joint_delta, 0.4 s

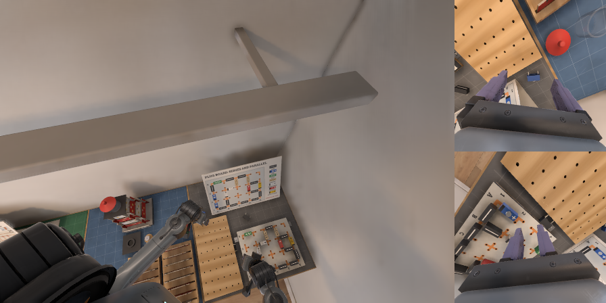R joints -21 18 -33 99 -18 -61 41, 221 -81 88, 8 19 -98, -23 96 17, 30. L joints -30 2 -5 105 3 -75 8, 238 226 108, 0 0 -100, -9 100 0, 90. Torso joints 786. Base. Camera 216 35 1020, 42 26 -87, 54 -84 0

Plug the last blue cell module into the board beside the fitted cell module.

R327541676522357885626500 L535439595405516565538462 B500500500
